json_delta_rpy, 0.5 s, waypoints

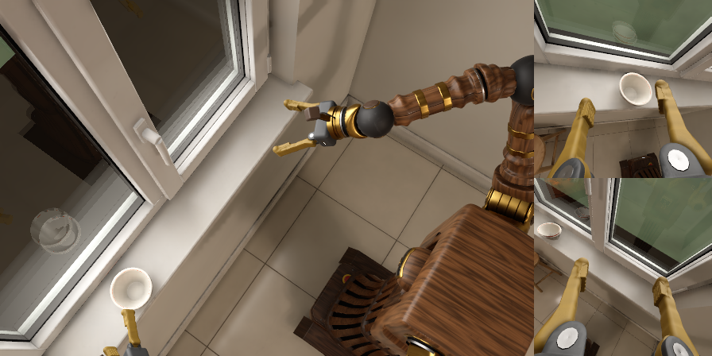R 555 -53 335, 78 33 -54, 39 -92 0, 100. L 620 512 150, 78 -29 -56, 4 -86 52, 94. Camera 318 347 1296, 20 -27 -94, -82 -57 -1

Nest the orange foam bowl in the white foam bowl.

{"left": {"position": {"x": -38.4, "y": 7.6, "z": 26.1}, "rotation": {"roll": 1.5, "pitch": 4.6, "yaw": 0.1}, "grip": 1.00}}
